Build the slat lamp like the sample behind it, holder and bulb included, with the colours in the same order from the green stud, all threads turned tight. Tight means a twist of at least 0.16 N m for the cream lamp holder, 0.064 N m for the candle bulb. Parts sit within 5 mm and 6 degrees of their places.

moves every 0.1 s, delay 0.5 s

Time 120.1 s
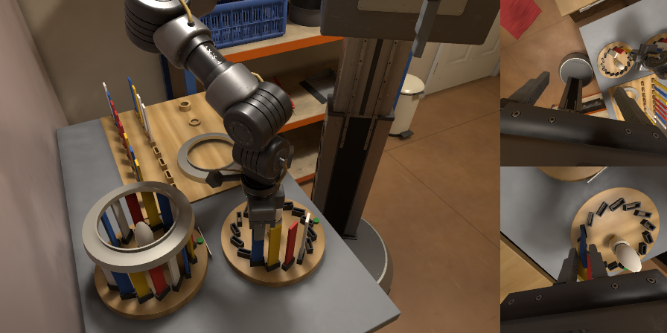C543 R507653364500600500492500600020e466552396 L574557365500600500401500514110e629464400

R500479501
R499469503
R495468509500501500500
R486469519500504500500
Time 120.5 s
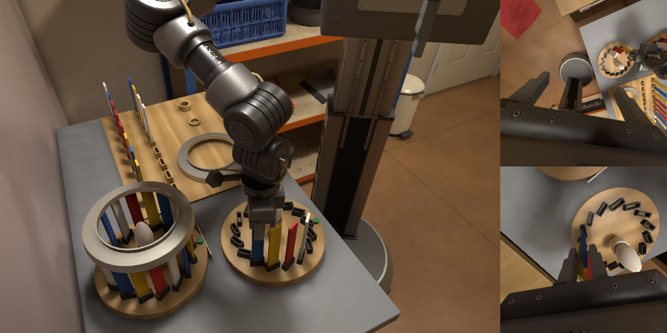C543 R507653364500600500492500600020e466552396 L574557365500600500401500514110e629464400

R478473530500508500500
R469479542501511500500
R463484549501513500500e461489545
R461489552500514500500e461492552
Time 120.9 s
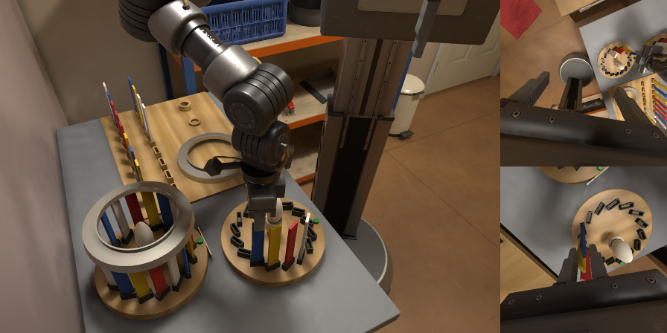C543 R507644365500600500492500600020e464548397 L574557365500600500401500514110e629464400

R461493553500516500500e463495557
R461497554501517500500
R461500554501518500500
R461502554501518500500
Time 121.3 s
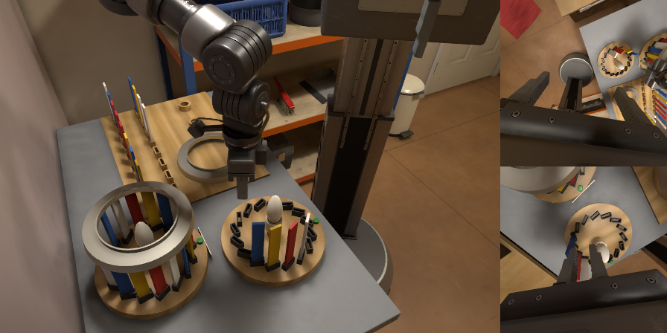C543 R497634378500600500504500600020e453541407 L575557365500600500401500514110e629464400

R460502554500518500500
R461502554500518500500
R461501554500519500500
R461500553501519500500
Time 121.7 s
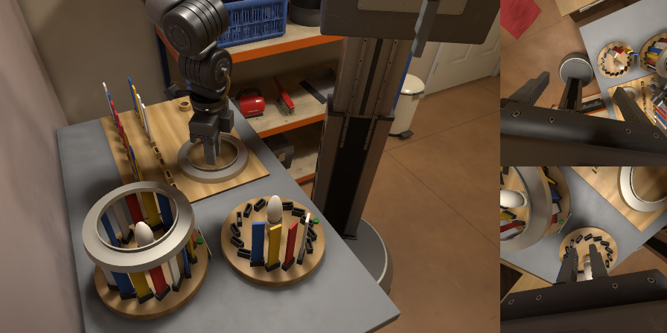C543 R481631399500600500526500596020e438539430 L574557365500600500401500514110e629464400

R462500553501519500500
R462501554500518500500e513499575
R462502553500517501500e517487567 Le499500500
R460503554500517501500e520478557
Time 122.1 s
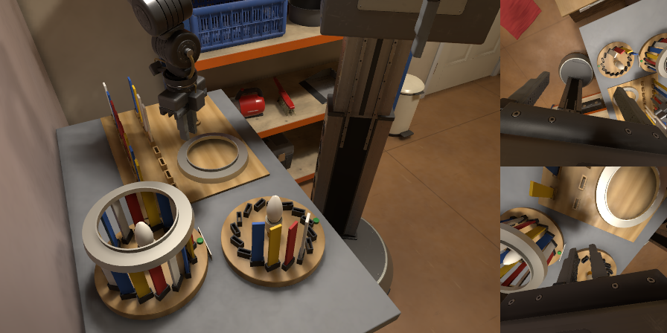C543 R465632421500600500550500586020e430542461 L574557365500600500401500514110e629464400

R460506553500516501500e520478548
R461510551500514500500e520486542
R463515550500513500500e518494533
R467521545500511500500e514503524
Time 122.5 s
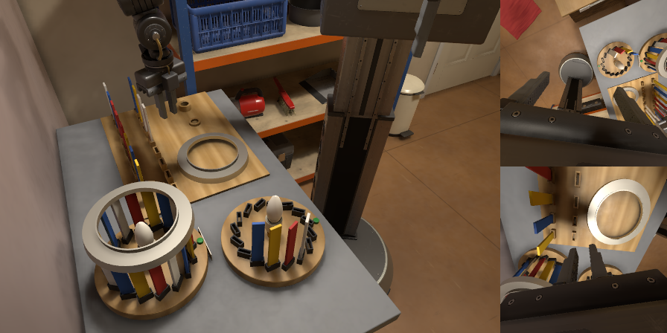C543 R450632443501600500571500571020e432543493 L574557365500600500401500514110e629464400

R473524536500508501500
R482525523
R491521512
R498513503
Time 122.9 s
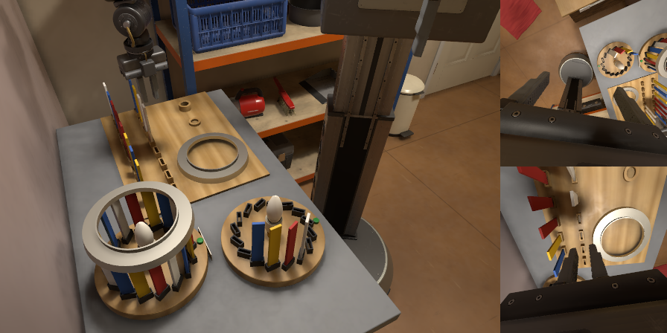C543 R434635464500600500584500554020e440535514 L575557365500600500401500514110e629463400

hold
R501500499
hold
hold
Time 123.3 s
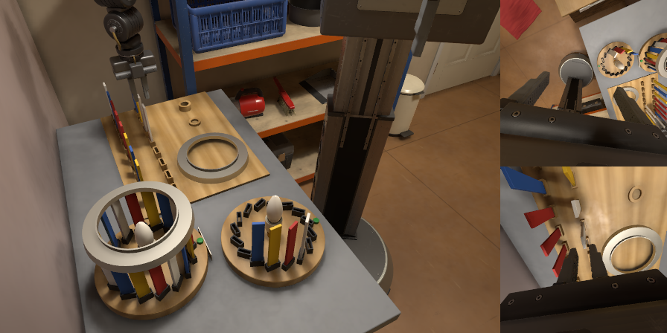C543 R424645477500600500589500545020e444537521 L574556365500600500401500514110e629464400

R501508500
R501517499500501500500
R501522499
R500521499
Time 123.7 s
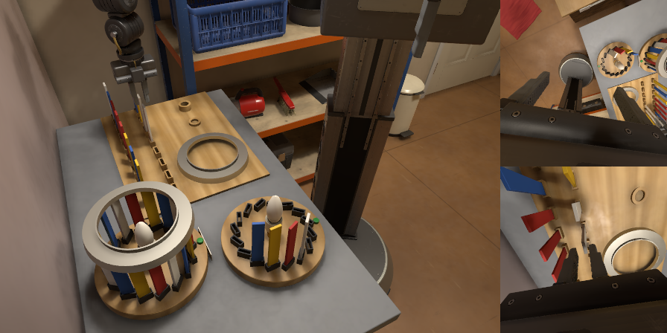C543 R424647478500600500589500546020e444538520 L574557365500600500401500514110e629464400

R500515500
R500508500500500500480
R501504501
R501502500
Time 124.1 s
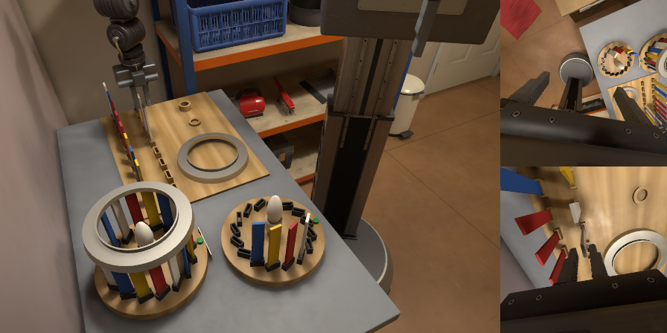C543 R424652478500600500589500545020e443539519 L574557365500600500401500514110e629464400

R500501500
hold
hold
hold
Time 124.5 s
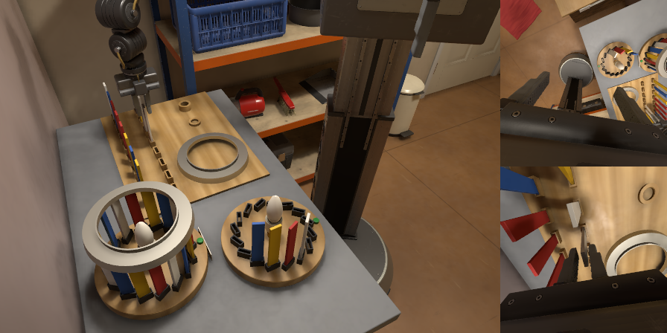C543 R424657478500600500589500545012e441541515 L574557365500600500401500514110e629464400

hold
R500490500e504498508
R500479499e506494512
R504469495500499500500e507489512 Le500499499
R508467489500498500500e505489507
